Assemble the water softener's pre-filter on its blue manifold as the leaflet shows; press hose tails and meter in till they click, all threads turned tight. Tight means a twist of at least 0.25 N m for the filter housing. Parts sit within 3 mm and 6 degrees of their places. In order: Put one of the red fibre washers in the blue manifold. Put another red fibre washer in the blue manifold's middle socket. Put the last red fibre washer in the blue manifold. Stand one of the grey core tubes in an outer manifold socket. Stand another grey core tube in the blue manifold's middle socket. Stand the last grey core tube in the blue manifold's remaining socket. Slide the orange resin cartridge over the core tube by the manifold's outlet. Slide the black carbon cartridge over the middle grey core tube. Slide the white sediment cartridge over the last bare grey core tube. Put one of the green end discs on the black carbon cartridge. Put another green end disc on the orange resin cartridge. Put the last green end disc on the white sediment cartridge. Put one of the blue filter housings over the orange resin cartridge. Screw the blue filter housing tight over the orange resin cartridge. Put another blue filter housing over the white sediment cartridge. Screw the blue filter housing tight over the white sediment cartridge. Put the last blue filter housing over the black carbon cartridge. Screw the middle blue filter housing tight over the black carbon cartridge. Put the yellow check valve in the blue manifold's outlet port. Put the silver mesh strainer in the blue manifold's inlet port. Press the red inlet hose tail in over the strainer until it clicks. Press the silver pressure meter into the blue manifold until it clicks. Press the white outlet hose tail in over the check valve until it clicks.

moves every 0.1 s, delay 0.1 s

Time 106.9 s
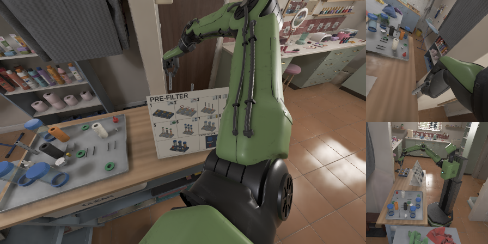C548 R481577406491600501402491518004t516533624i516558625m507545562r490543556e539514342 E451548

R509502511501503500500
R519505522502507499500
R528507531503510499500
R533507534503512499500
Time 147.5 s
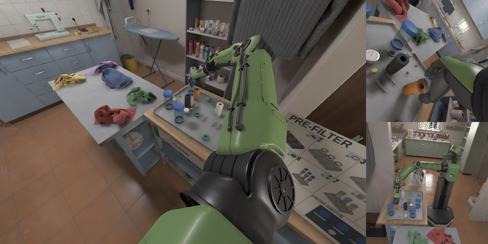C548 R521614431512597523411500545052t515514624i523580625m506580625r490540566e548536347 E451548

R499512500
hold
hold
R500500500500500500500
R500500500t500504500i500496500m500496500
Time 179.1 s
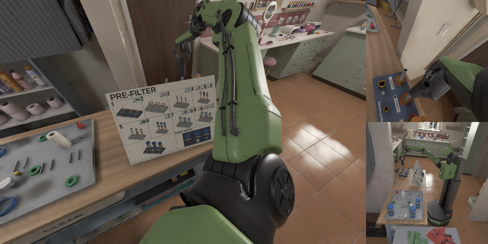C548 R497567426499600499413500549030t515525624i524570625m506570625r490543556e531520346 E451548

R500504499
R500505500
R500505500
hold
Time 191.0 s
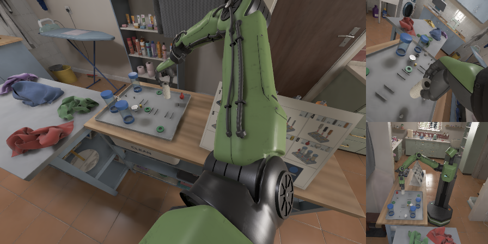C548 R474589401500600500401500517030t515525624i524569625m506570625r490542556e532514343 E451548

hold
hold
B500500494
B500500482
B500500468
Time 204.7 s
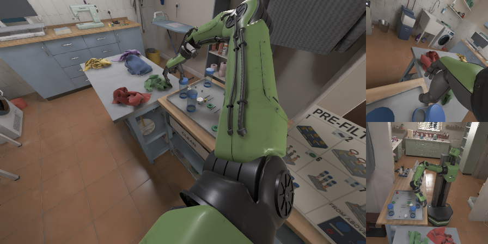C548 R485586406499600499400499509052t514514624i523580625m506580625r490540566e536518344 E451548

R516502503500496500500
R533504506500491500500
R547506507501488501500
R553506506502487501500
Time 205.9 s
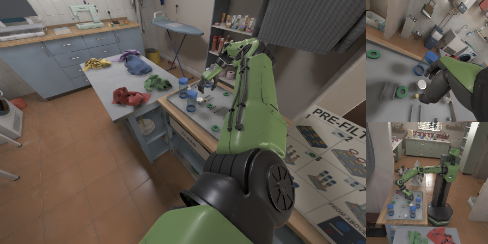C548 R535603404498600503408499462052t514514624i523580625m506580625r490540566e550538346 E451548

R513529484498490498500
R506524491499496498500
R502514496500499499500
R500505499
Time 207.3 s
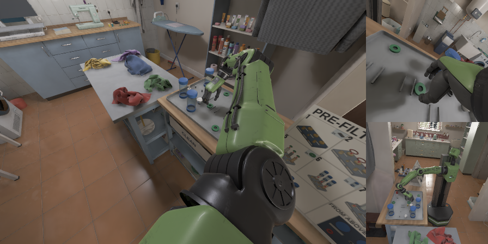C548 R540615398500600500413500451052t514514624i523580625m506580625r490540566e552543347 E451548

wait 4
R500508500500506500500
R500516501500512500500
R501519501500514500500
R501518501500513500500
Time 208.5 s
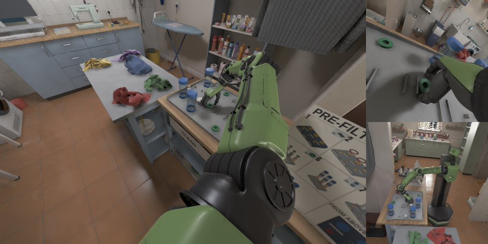C548 R540623398500600500405500469052t515514624i523580625m506580625r490540566e556545345 E451548

Rt500504500i500496500m500496500
Rt500512500i500489500m500489500
Ri500489500m500489500
Rt501511500i500490500m500490500
Rt501502500i500501500m500499500
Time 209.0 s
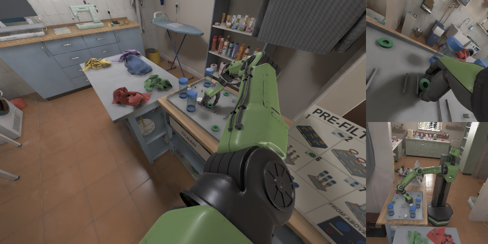C548 R540623398500600500405500469034t514521624i524570625m506571625r490540566e556545345 E451548

Rt501506498i500499499m500499499r500501498
Rt501509498i499498499m500499499r500500497
Rm500497499r500500497
Rt500509499i499495500m500495499r500500497
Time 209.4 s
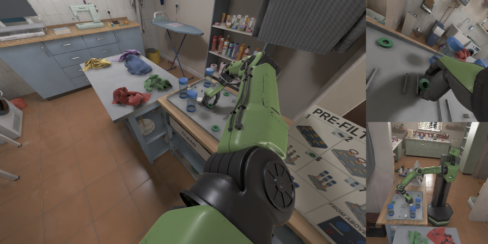C548 R540623398500600500405500469033t515522624i524570625m506571625r490540563e556545345 E451548

Rr500500497
Ri500494499r500500497
R500499500500499500500t501510498r500501497
R500490500500494500500r500501497
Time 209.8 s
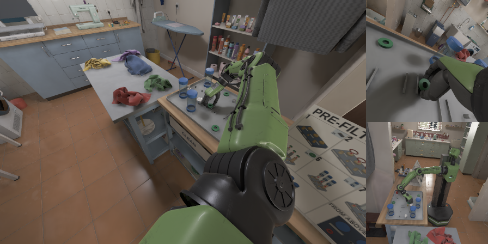C548 R540623398500600500405500469032t515523624i524570625m506570625r490540560e556545345 E451548

R499479501500490501500
R497471503499493501500
R495468506499499502500r500501499
R488464511500503502500
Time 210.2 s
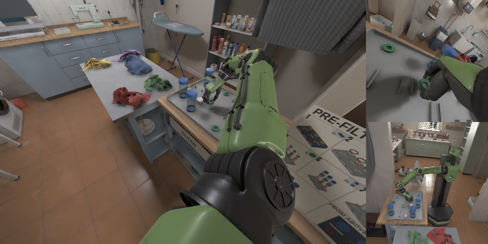C548 R539614399499600499408499461032t515523624i524570625m506570625r490541557e554543346 E451548

R480461515501505501500
R473459516502506500500
R469461514502506500500
R467467510502505500500
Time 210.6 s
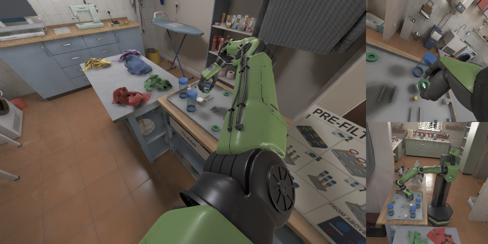C548 R530597405497600502405498467032t515523624i524570625m506570625r490542556e550537346 E451548

R466473506501503500500
R462481499499502499500
R457487493497502499500
R453491488496501499500
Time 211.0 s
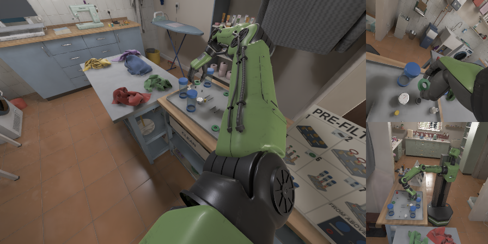C548 R515587407499600501404499472032t515523624i524570625m506570625r490542556e544529347 E451548

R454493484497501499500
R461495484497501499500
R471496487498500499500
R485498493499500499500
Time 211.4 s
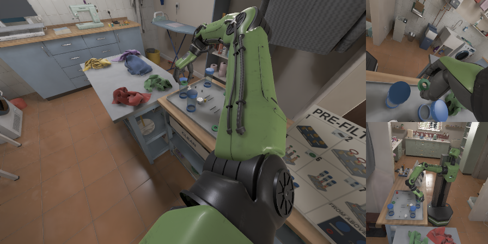C548 R496584400501600496404500473032t515523624i524570625m506570625r490542556e537520345 E451548

R495499497
hold
hold
hold
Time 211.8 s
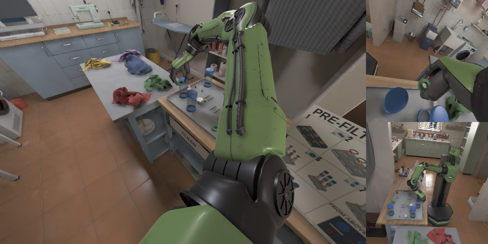C548 R495584399502600496404501473032t515523624i524570625m506570625r490542556e537520345 E451548

R500500500
B500500495
B500500481
R501500500 B500500463
B500500452
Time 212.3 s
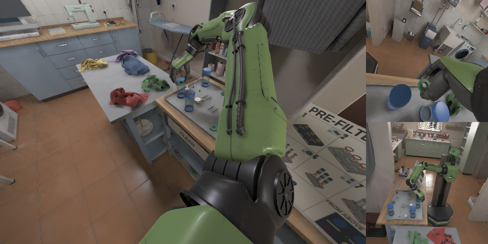C548 R495584399502600496404501473032t515523624i524570625m506570625r490542556e535520345 E451548

R503500500 B500500452
B500500465
R498500499 B499500485
R496499499 B491500499
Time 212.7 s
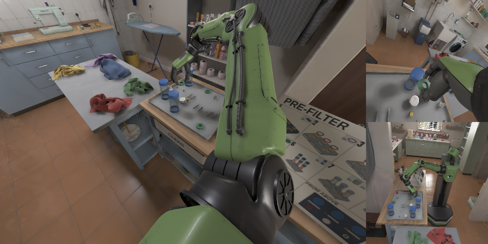C548 R495584399501600496404500473032t515523624i524570625m506570625r490542556e537520345 E451548

B478500502
B464500501
B452500500
B443500500
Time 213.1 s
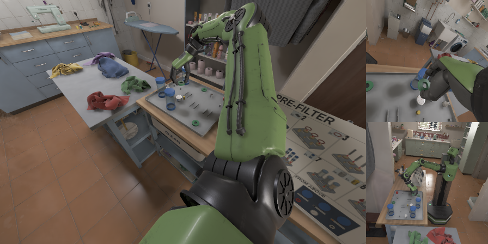C548 R495584399502600496404501473032t515523624i524570625m506570625r490542556e537520345 E451548

B440500500
B440500501
B443500501
B451500500
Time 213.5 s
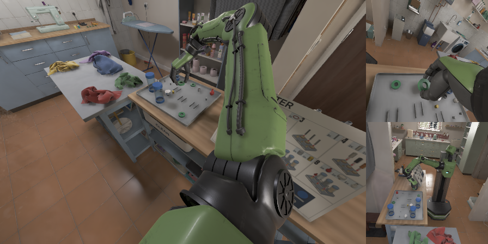C548 R495584399502600496404500473032t515523624i524570625m506570625r490542556e536520345 E451548

B462500500
B476500500
B490500499
B499500493
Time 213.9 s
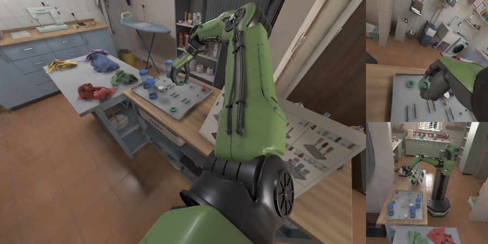C548 R494584399501600496404500473032t515523624i524570625m506570625r490542556e536520346 E451548

B501500483
B501500471
R503499499 B500500459
B500500449
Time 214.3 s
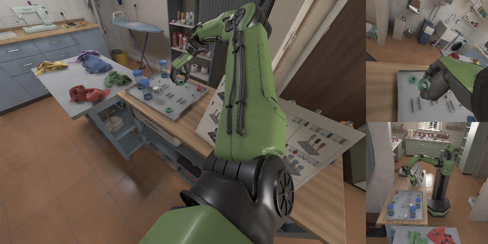C548 R495584399502600496404501473032t515523624i524570625m506570625r490542556e537520345 E451548

R501500500 B500500441
R501500500 B500500433
R501500500 B500500427
B500500423
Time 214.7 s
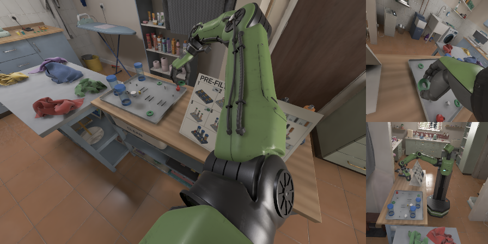C548 R495584399502600496404501473032t515523624i524570625m506570625r490542556e534520346 E451548

B500500420
B500500419
B500500420
B500500423
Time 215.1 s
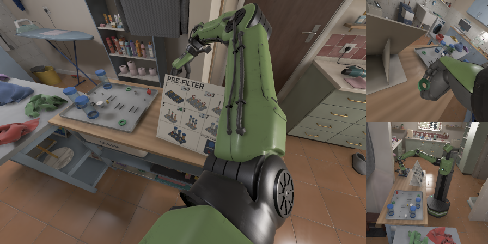C548 R495584399502600496404500473032t515523624i524570625m506570625r490542556e533520346 E451548

B500500428
B500500434
B500500441
B500500450
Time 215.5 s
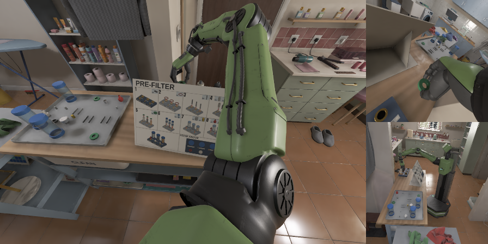C548 R495584399501600496404500473032t515523624i524570625m506570625r490542556e534520346 E451548

B500500460
B500500472
R498500499 B500500483
R497500499
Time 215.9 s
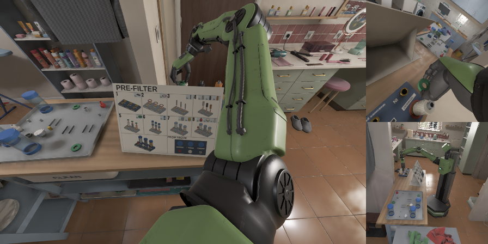C548 R495584399501600496404500473032t515523624i524570625m506570625r490542556e537520345 E451548

hold
Rt501509499i498494499r500501499
hold
hold
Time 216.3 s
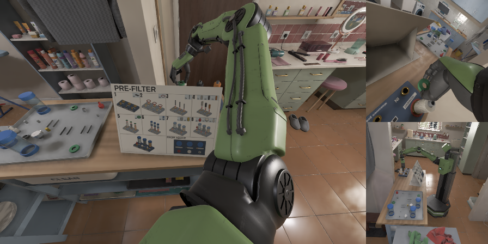C548 R495584399502600496404501473032t515523624i523570625m506570625r490543556e537520345 E451548

hold
R509495505500502501500
R519491511500503501500
R529492516501505501500
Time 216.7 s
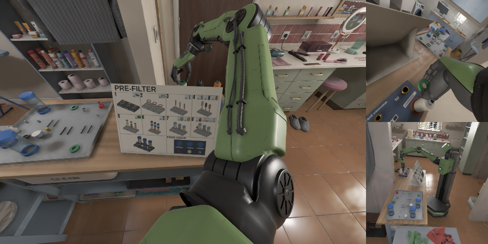C548 R497583401501600496403500475032t515522625i523570625m506569625r490543556e538520345 E451548

R535495518501506501500
R539497518502507501500
R539498516502508500500
R534501512502507499500
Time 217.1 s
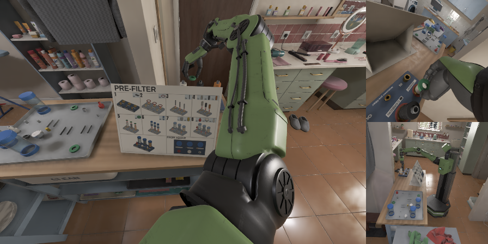C548 R512581408499600498401499484032t515522625i523570625m506569625r490543556e542525346 E451548

R526504509501505499500
R516508505501504499500
R508510503
R503508501
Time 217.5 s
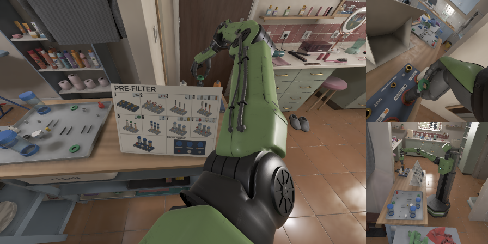C548 R522583411500600500400500491032t515522625i523570625m506569625r490543556e545529346 E451548

hold
R500501500
hold
R500500500500501500500
hold
